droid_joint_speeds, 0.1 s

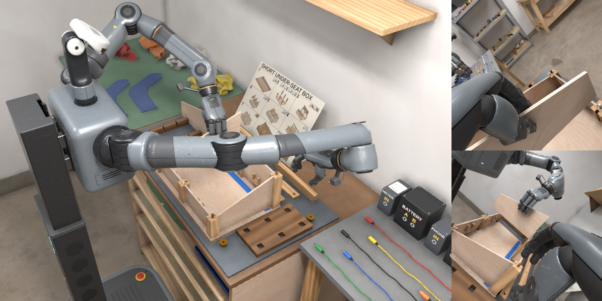R joints 87 70 -92 33 161 -115 -107, 545 -448 301, -5 31 -95, -17 93 31, 46, tips 17 16 123, 26 78 125, 6 78 125, -13 40 66. L joints 115 49 -110 103 -28 38 122, 423 -100 281, 0 -1 -100, 15 99 -1, 0, tips 17 -39 123, 24 -56 124, 6 -53 125, -13 -51 121. Torso joints 709. Base. Camera -204 -1165 1196, 42 66 -62, 84 -54 1

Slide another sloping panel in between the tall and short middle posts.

[0.00, 0.00, 0.00, 0.00, 0.00, 0.00, 0.00, 0.52, 0.000, 0.000, 0.000, 0.000, 0.000, 0.000, 0.000, 0.000, 0.000, 0.000, 0.000, 0.000, -0.17, 0.04, 0.08, -0.02, 0.05, 0.02, -0.19, 1.00, 0.000, 0.000, 0.000, 0.000, 0.000, 0.000, 0.000, 0.000, 0.000, 0.000, 0.000, 0.000, 0.000, 0.000, 0.000, 0.00]
